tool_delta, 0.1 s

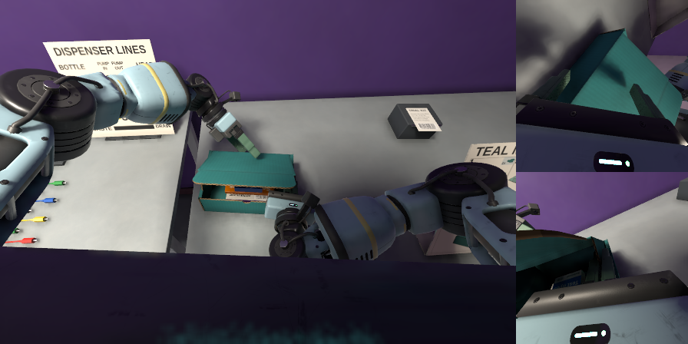R 84 477 308, 10 20 98, 99 11 -12, 2. L -29 489 408, 63 69 -35, 36 -66 -65, 110. Base. Head 2 56. Camera 592, 0 83 56, 100 0 0

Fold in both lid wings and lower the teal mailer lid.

R498502500499497499520 L500500500
